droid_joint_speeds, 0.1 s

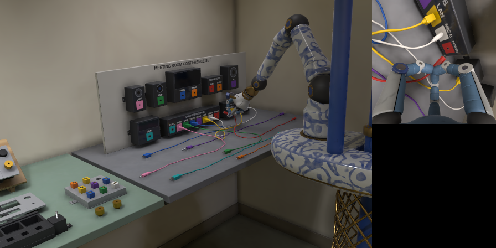R joints 39 42 21 111 -39 -14 72, 644 -149 72, 72 5 -69, 39 -86 33, 0, tips 0 -9 133, 5 3 130, -8 6 134. Torso joints 513. Base. Camera -556 1262 526, 71 -65 -26, -69 -73 -5

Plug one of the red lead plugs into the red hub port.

[-0.48, 0.24, -0.40, -0.31, 0.54, -0.07, -0.07, 0.99, 0.000, 0.000, 0.000, 0.000, 0.000, 0.000, 0.000, 0.000, 0.000, 0.000, 0.000, 0.000, 0.00]
